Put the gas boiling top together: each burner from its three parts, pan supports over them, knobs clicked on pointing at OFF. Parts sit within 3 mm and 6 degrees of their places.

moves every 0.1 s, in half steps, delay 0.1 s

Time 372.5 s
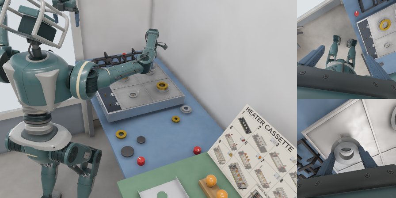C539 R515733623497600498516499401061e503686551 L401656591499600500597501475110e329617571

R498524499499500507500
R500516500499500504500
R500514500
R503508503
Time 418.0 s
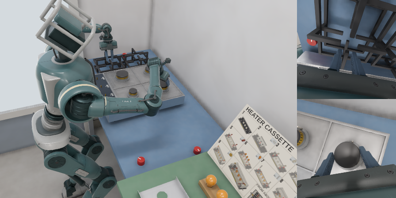C539 R536735581531586542581500441067e515699484 L448742649508598481591500541020e370683638

R497504495493500505500
R498506499487500510500
R502506501487500510500
R503506503489500507500
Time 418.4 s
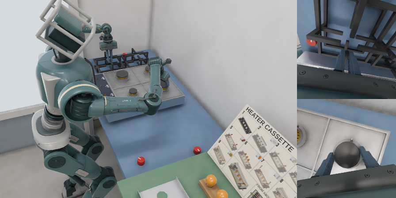C539 R535736580527589537581500441067e514699486 L448743649508598481591500541010e371684639

R504504501
hold
hold
R502502501500500500512 L500490500
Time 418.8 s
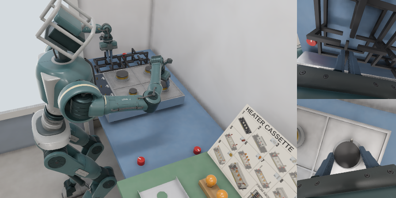C539 R536737581525591534581500441067e513698488 L448743649508598481591500541010e371683639

L500476500
R500500500 L505448497
R500496497 L509426489
R500494497 L516424472
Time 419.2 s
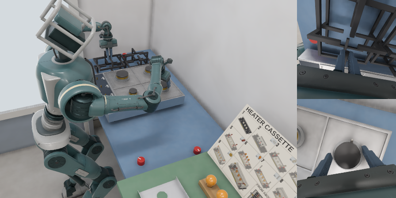C539 R536737581525591534581500441079e513698488 L448737649509598480591500541009e370683638

R501492498 L523428457
R498478496499500502500 L529440444
R496466483497502503475 L533452436
R487466447492504506500 L535464430e530478505
